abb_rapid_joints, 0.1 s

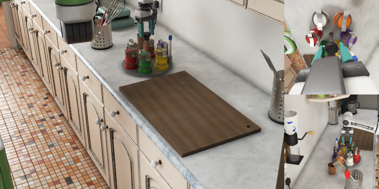R joints -79 81 78 81 -78 -101 -100, 759 333 1069, 0 1 -100, 98 19 0, 51. Torso joints 490. Base. Camera -71 -1427 1824, 36 79 -49, 90 -43 -3
MoveAbsJ [-79.3,81.1,77.6,80.6,-78.5,-100.6,-99.9], vmax, fine, tool0;
g_MoveTo 51.3;
Set_torso [489.5];
Set_base [0.0,0.0,0.0];

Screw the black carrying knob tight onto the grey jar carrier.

MoveAbsJ [-79.0,80.3,76.3,80.5,-77.5,-101.9,-127.7], vmax, fine, tool0;
Set_torso [487.9];
Set_base [0.1,0.1,0.0];
